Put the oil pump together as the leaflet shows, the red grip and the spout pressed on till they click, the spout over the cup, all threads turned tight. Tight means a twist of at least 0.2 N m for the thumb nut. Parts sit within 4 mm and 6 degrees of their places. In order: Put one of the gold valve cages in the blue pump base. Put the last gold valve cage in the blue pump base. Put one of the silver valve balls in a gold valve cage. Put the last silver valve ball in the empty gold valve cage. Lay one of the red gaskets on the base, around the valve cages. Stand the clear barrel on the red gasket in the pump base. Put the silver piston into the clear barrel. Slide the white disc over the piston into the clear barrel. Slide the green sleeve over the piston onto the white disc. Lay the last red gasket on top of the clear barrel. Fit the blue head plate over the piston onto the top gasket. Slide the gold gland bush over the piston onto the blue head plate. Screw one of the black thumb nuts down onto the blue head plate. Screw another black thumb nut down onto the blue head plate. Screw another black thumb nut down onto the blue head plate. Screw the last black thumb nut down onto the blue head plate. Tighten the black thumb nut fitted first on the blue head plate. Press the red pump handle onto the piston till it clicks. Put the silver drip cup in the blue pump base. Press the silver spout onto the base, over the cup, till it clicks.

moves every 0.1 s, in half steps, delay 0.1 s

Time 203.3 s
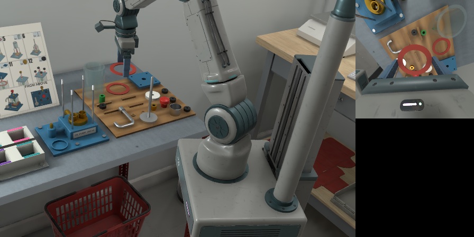C533 R469681596500600501468499595092e516579537

R424460403499478499500
R424460400500478500500
R425460402500478500500
R427460406499478501500
R433468415499480501500
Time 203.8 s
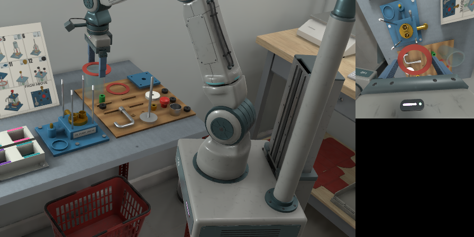C533 R450671572501600501450500587092e515576525

R445490430500484500500
R463516450500490500500
R480532475500494500500
R491532492
R499520499
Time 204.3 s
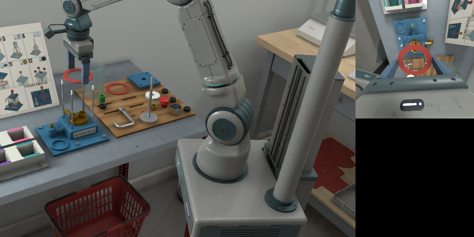C533 R440671559501600501442500581092e511577521

R500508500
hold
R500500500
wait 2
R500512500
R500524500497500500500
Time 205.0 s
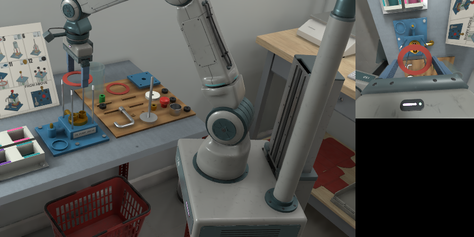C533 R440674559501600501442500581092e510577521

R500538500
R499548501
R500570500
R500588500
R500598500
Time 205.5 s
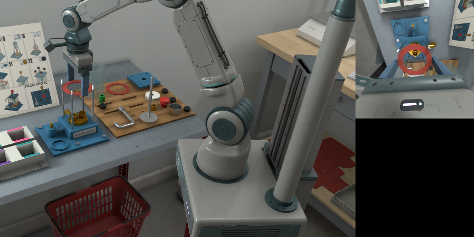C533 R439684559501600500441501581092e506580524

R500598500
R501594499
R501584499
R500562500
R500540500
